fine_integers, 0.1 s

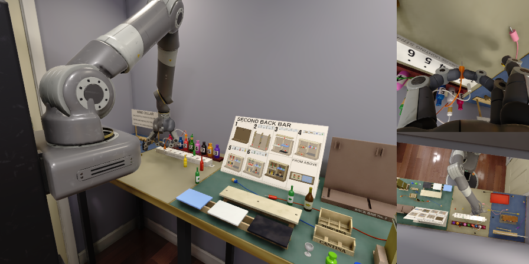R 553 323 930, 12 18 -98, -63 77 6, 5, tips 0 -17 159, 30 94 176, 0 11 160, -30 95 176. Base. Camera -106 -501 1275, 73 64 -25, 66 -75 1
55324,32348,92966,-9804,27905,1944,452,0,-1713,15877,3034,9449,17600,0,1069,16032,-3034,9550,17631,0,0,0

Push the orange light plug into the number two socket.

56388,32972,93280,-9731,26280,2510,0,0,-319,15028,3034,9500,17595,0,-1001,14708,-3034,9538,17639,1,1,1
